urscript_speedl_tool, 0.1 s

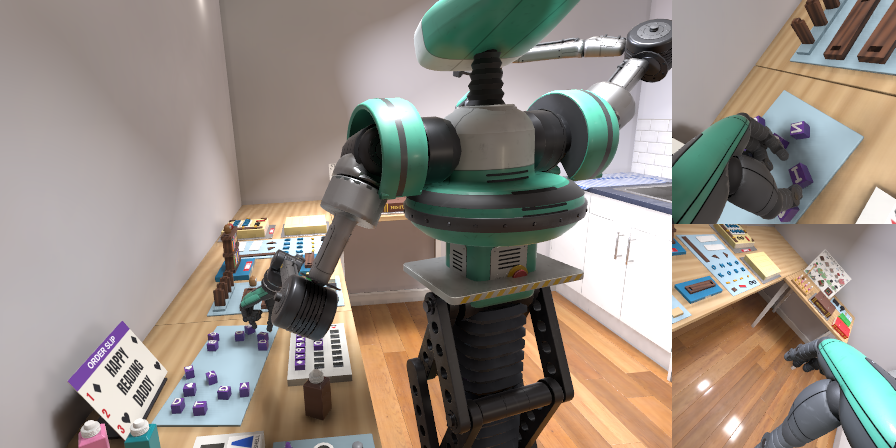R 381 79 1284, 0 100 0, -30 0 95, 96, tips 15 -12 123, 21 106 124, 4 106 125, -13 107 122, -28 104 102. L -233 552 1059, 0 100 0, 92 0 -39, 18, tips 15 -23 125, 15 -70 125, 6 -43 74, -10 -40 66, -21 -39 59. Base. Camera 606, -1 25 97, 100 5 0

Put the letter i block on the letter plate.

speedl(in_tool([0.000, 0.000, 0.000, 0.00, 0.00, 0.00]), a=5) # right
rq_move(0) # right
set_thumb([0.000, 0.000, 0.000]) # right
set_index([0.000, 0.000, 0.000]) # right
set_middle([0.000, 0.000, 0.000]) # right
set_ring([0.000, 0.000, 0.000]) # right
set_little([0.000, 0.000, 0.000]) # right
speedl(in_tool([0.003, 0.005, 0.060, 0.02, 0.05, 0.05]), a=5) # left
rq_move(207) # left
set_thumb([0.000, 0.000, 0.000]) # left
set_index([0.000, 0.000, 0.000]) # left
set_middle([0.000, 0.000, 0.000]) # left
set_ring([0.000, 0.000, 0.000]) # left
set_little([0.000, 0.000, 0.000]) # left
set_base([0.000, 0.000, 0.00])
